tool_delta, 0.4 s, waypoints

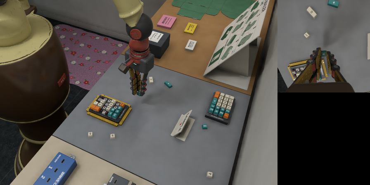R 4 700 651, 0 100 0, 80 0 -60, 14. Base. Camera 779, 0 74 67, 100 0 0

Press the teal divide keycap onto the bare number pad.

R453474501501500577496 B500500500
